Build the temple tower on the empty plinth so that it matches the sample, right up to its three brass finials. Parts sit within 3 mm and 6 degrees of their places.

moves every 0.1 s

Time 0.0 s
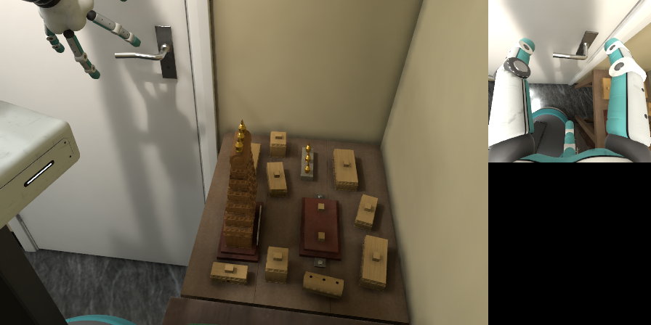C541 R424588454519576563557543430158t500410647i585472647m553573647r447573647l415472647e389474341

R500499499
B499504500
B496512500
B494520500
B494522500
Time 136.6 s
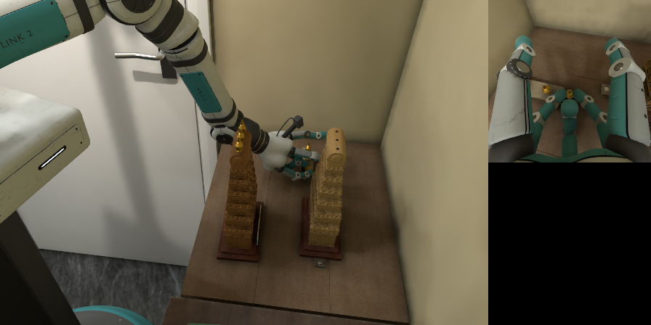C541 R541675444580559508458565437069t500407646i586472647m509510647r512483593l488495647e455548407

R499498499
R499497499
R499495499
R499491499
R499486499
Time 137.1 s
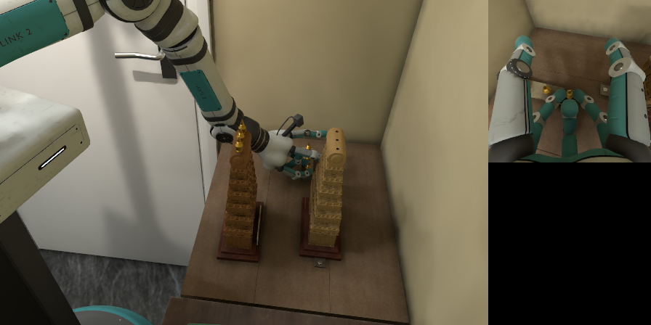C541 R541674444580559508458565437069t500407646i586472647m508510647r512483593l488495647e455546407

R499478499
R498471498
R496458496
R494448493
R493441490
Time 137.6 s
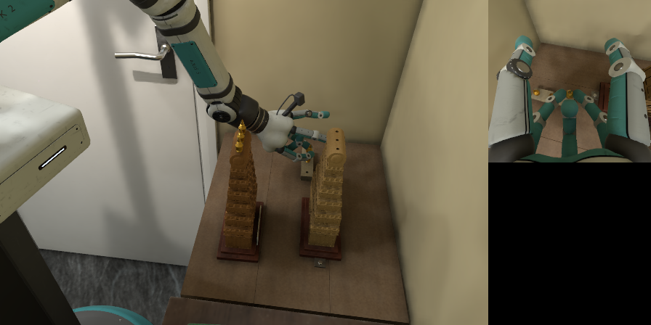C541 R540656443580559508458565437069t500407646i586472647m508510647r512483593l488495647e451530403

R492440486500501500500
R491441481500502500500
R490442476500504499500
R490445470500508497500
R491449465500511496500
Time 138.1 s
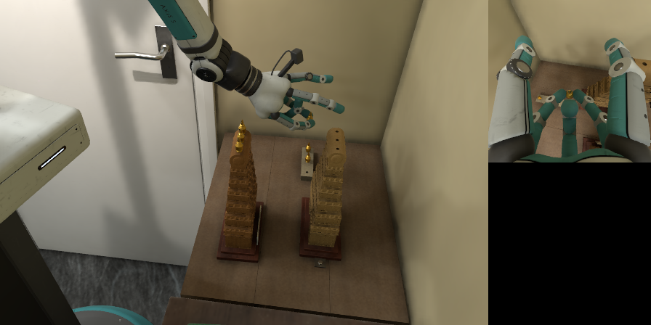C541 R535625432582558504456567440069t500407646i586472647m508510647r512483593l488495647e441504392

R492456459500513496500
R494462453500512497500
R498472448500509498500
R501482446500505498500
R503492454
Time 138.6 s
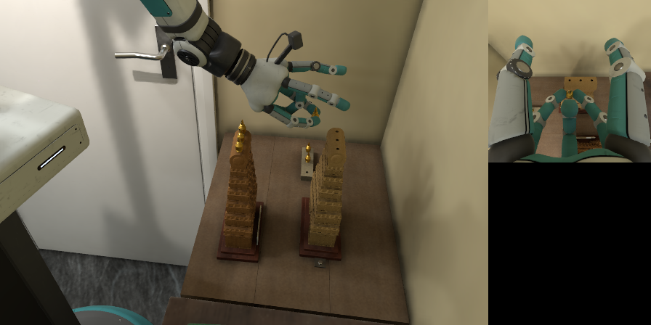C541 R534608407584554491450569448069t500407646i586472647m508510647r512483593l488495647e433491378

R504498465
R504501479499501500500
R502501490
hold
R499499499
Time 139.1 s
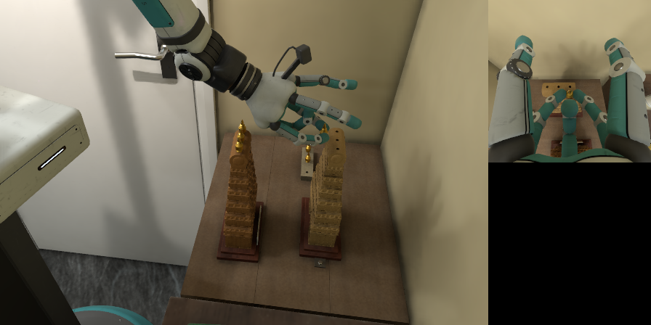C541 R536608397584553489450569448069t500407646i586472647m508510647r512483593l488495647e434490374

hold
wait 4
R505500498500500501500
R512501497
R514501497499500502500
R511501498
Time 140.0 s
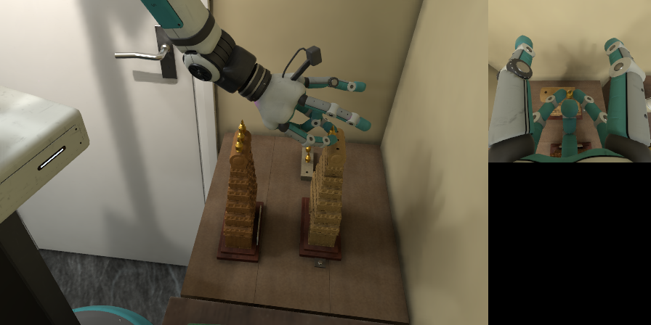C541 R540609396583555489448568448069t500407646i586472647m508510647r512483593l488495647e436491374

R508500498
R505500498500500500500
R502501499
R500502499
R499502499
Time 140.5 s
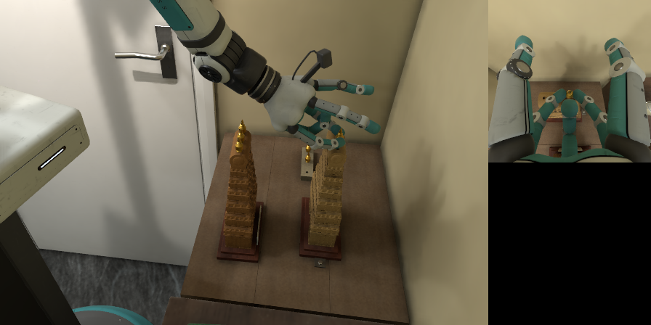C541 R543610396582555489448567447069t500407646i586472647m508510647r512483593l488495647e438493374

R499501499
R499502499
R499503499
R499505500
R499506500
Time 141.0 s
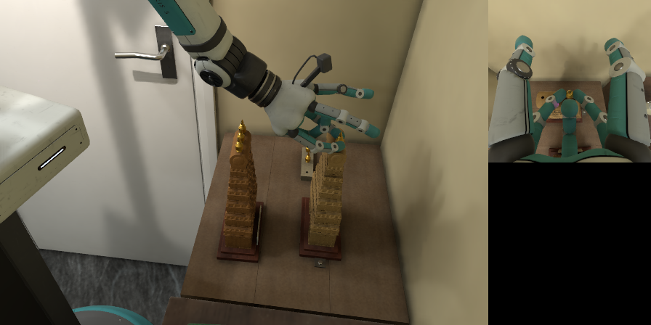C541 R543612396583555489448567447069t500407646i586472647m508510647r512483593l488495647e440494375

R498505499
hold
hold
hold
Rm504506500l493498500
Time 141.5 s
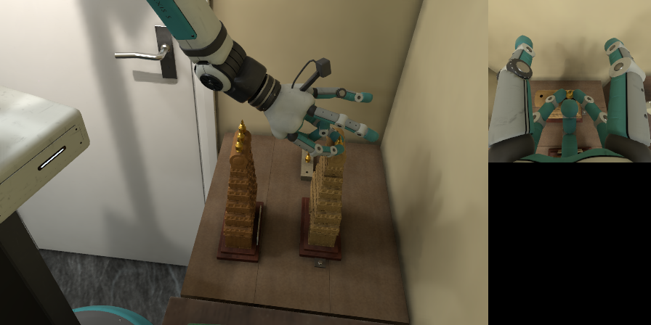C541 R543614395583555489448567447069t500407646i586472647m508510647r512483593l488495647e440494375

hold
Rm505506500l493498500
Rm505506500l492498500
Rm503504500l496499500
Rm501502500
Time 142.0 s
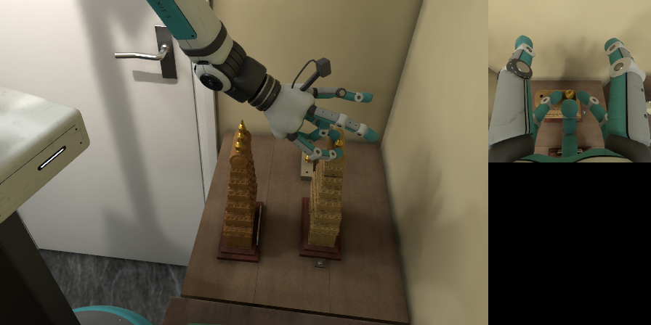C541 R543614395583555489448567447075t500407646i586472647m514518646r512483593l479493647e440494375

hold
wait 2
R499495500
R498491501
R495484508
R490482518
